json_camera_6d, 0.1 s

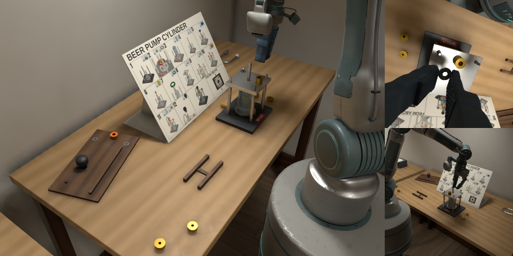R 213 -219 1042, -11 87 48, -55 36 -76, 16. Base. Camera 695, 0 -78 -62
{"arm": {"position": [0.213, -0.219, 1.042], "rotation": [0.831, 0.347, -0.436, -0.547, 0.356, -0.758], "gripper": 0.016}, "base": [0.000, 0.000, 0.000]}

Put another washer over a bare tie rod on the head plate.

{"arm": {"position": [0.220, -0.199, 1.064], "rotation": [0.828, 0.348, -0.439, -0.550, 0.353, -0.757], "gripper": 0.014}, "base": [0.000, 0.000, 0.000]}
